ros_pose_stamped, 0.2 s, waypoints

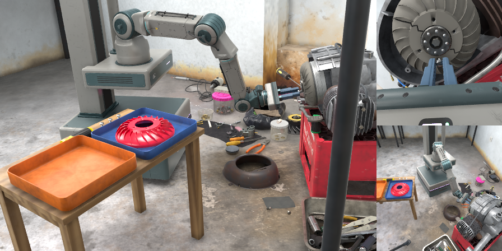R 755 11 370, 97 12 19, 21 -79 -57, 12. Base. Camera 746 -1588 952, -25 87 -42, 97 25 -6
pose: {position: {x: 0.7547, y: 0.0108, z: 0.3701}, orientation: {x: -0.616, y: 0.157, z: -0.719, w: 0.281}}
gripper: {position: 0.0124}
base: {forward: 0.0000, left: 0.0000, turn_left: 0.000}

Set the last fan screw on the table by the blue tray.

pose: {position: {x: 0.7526, y: 0.0111, z: 0.3702}, orientation: {x: -0.616, y: 0.158, z: -0.718, w: 0.282}}
gripper: {position: 0.0088}
